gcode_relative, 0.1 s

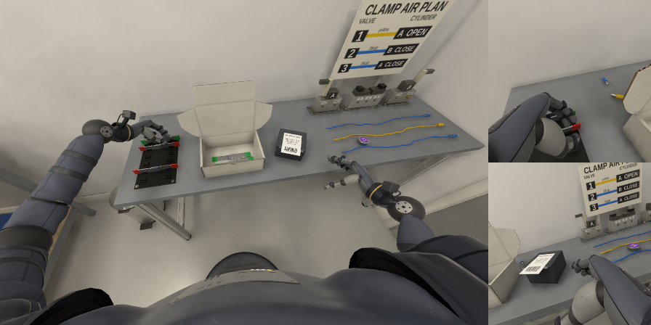R 402 -360 928, 46 68 -57, 88 -45 18, 96, tips 15 -12 123, 21 106 124, 4 106 125, -13 107 122, -28 104 102. L 639 262 939, 3 -55 -84, -100 -6 1, 18, tips 15 -30 124, 24 -63 126, 6 -63 125, -10 -40 66, -21 -39 60. Camera 122 -9 1435, 58 -7 -81, -12 -99 0

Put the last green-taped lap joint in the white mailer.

T2 G91 G1 X15.2 Y13.8 Z-8.3 A0.4 B-1.1 C-0.1 S17.6
